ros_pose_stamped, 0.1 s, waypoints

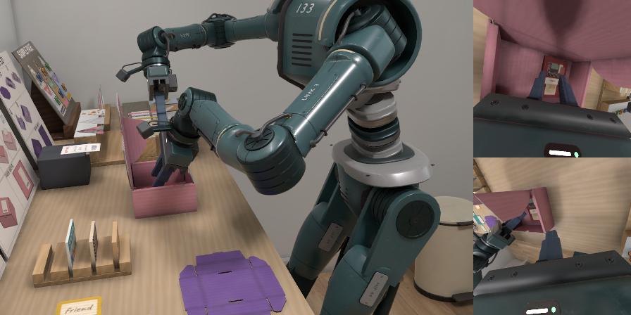R 417 -155 132, -1 50 -86, 4 -86 -50, 0. L 441 15 50, 43 -40 -81, 1 -90 45, 26. Base. Camera 441 1186 451, -14 -94 -30, -99 16 -5
right_pose: {position: {x: 0.4168, y: -0.1555, z: 0.1316}, orientation: {x: -0.965, y: -0.021, z: 0.002, w: 0.261}}
right_gripper: {position: 0.0000}
left_pose: {position: {x: 0.4406, y: 0.0154, z: 0.0500}, orientation: {x: 0.949, y: 0.053, z: 0.216, w: 0.223}}
left_gripper: {position: 0.0265}
base: {forward: 0.0000, left: 0.0000, turn_left: 0.000}

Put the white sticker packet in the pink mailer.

right_pose: {position: {x: 0.4171, y: -0.1553, z: 0.1313}, orientation: {x: -0.964, y: -0.018, z: -0.004, w: 0.267}}
right_gripper: {position: 0.0005}
left_pose: {position: {x: 0.4340, y: 0.0367, z: 0.1000}, orientation: {x: 0.951, y: -0.064, z: 0.216, w: 0.214}}
left_gripper: {position: 0.0246}
base: {forward: 0.0003, left: 0.0004, turn_left: 0.000}
